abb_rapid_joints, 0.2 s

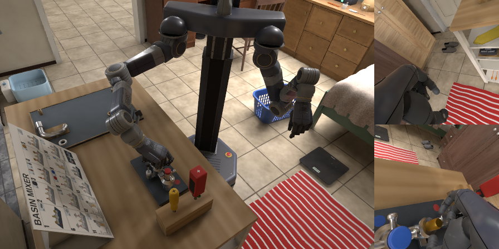R joints 34 81 -79 53 111 -80 -75, 589 -169 919, 3 1 -100, 1 100 1, 25, tips 16 18 107, 16 75 108, 6 43 69, -10 41 60, -22 41 54. L joints 80 32 -38 131 47 -113 -5, 346 350 956, 0 0 -100, -100 0 0, 18, tips 15 -24 125, 15 -69 125, 6 -44 74, -10 -40 66, -22 -39 59. Torso joints 539. Base. Camera 1145 0 1693, -71 -8 -70, -16 99 4
T_ROB_R: MoveAbsJ [33.9,80.6,-78.7,52.5,111.0,-80.4,-74.6], vmax, fine, tool0;
T_ROB_R: g_MoveTo 25.5;
T_ROB_R: Set_thumb [16.4,18.4,106.7];
T_ROB_R: Set_index [16.2,74.6,108.0];
T_ROB_R: Set_middle [6.0,43.2,69.0];
T_ROB_R: Set_ring [-9.8,41.1,59.7];
T_ROB_R: Set_little [-22.2,40.8,53.5];
T_ROB_L: MoveAbsJ [80.4,31.7,-38.3,130.6,47.1,-113.0,-5.3], vmax, fine, tool0;
T_ROB_L: g_MoveTo 17.6;
T_ROB_L: Set_thumb [15.2,-23.9,124.6];
T_ROB_L: Set_index [15.3,-69.3,125.4];
T_ROB_L: Set_middle [6.2,-43.7,74.3];
T_ROB_L: Set_ring [-10.0,-40.0,66.0];
T_ROB_L: Set_little [-21.6,-38.9,59.5];
Set_torso [539.0];
Set_base [0.0,0.0,0.0];

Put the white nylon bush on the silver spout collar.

T_ROB_R: MoveAbsJ [34.9,82.7,-77.2,53.7,111.2,-82.0,-71.9], vmax, fine, tool0;
T_ROB_R: g_MoveTo 25.8;
T_ROB_R: Set_index [16.5,74.0,108.0];
T_ROB_R: Set_middle [6.0,43.3,73.4];
T_ROB_R: Set_ring [-9.9,40.1,62.1];
T_ROB_R: Set_little [-21.2,39.4,57.5];
T_ROB_L: g_MoveTo 17.5;
T_ROB_L: Set_thumb [15.1,-24.0,124.7];
T_ROB_L: Set_index [15.2,-68.5,125.0];
T_ROB_L: Set_middle [6.1,-43.0,73.9];
T_ROB_L: Set_ring [-10.0,-40.0,65.9];
T_ROB_L: Set_little [-21.4,-38.8,59.5];
Set_base [0.1,0.2,0.0];
